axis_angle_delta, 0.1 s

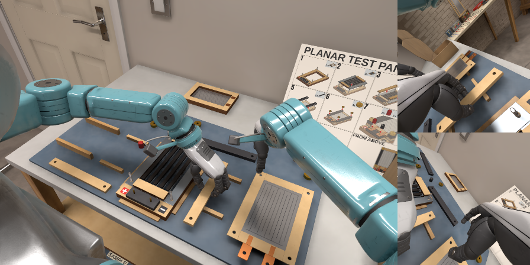R 550 -225 112, 0 0 -100, 94 34 0, 36, tips 15 8 124, 21 85 125, 6 34 78. L 450 -135 43, 0 -1 -100, 2 100 -1, 20, tips 16 -30 124, 21 -65 125, 4 -64 126. Base. Camera 64 -313 614, 66 35 -67, 47 -88 0

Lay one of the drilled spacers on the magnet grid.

right position: 0.0 0.0 0.0; gripper: 3.6; thumb: 0.0 0.0 0.0; index: 0.0 0.0 0.0; middle: 0.0 0.0 0.0
left position: 0.0 0.2 3.3; gripper: 0.5; thumb: 0.0 -1.6 -0.5; index: 0.0 0.9 -0.3; middle: 0.0 0.6 -0.3
